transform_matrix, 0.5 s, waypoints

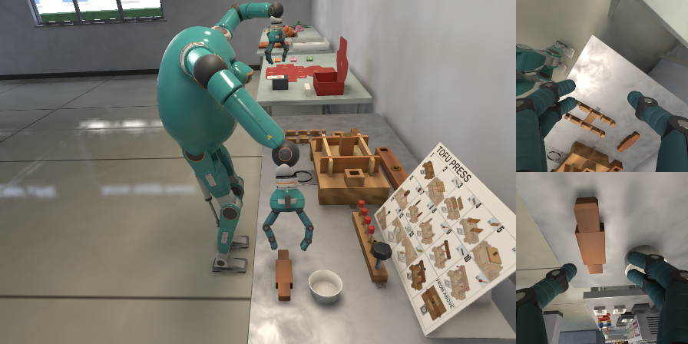R 320 -790 828, 2 -45 -89, 100 -1 2, 59, tips 0 -39 145, 12 38 146, -12 38 147. L 309 332 1068, 0 0 -100, 86 51 0, 60, tips 0 39 146, 12 -38 147, -12 -38 147. Base. Camera 290 -1419 1418, -6 86 -51, 100 4 -5
right matrix: 0.015 1.000 0.016 0.320 0.893 -0.006 -0.450 -0.790 -0.450 0.021 -0.893 0.828; gripper: 0.059; thumb: 0.000 -0.039 0.145; index: 0.012 0.038 0.146; middle: -0.012 0.038 0.147
left matrix: -0.511 0.859 -0.002 0.309 0.859 0.511 -0.002 0.332 -0.001 -0.002 -1.000 1.068; gripper: 0.060; thumb: 0.000 0.039 0.146; index: 0.012 -0.038 0.147; middle: -0.012 -0.038 0.147
base: 0.000 0.000 0.000

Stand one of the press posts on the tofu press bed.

right matrix: 0.015 1.000 0.010 0.308 0.885 -0.008 -0.465 -0.805 -0.464 0.016 -0.885 0.795; thumb: 0.000 -0.038 0.145
left matrix: -0.511 0.859 -0.002 0.310 0.859 0.511 -0.002 0.332 0.000 -0.002 -1.000 1.067; gripper: 0.061
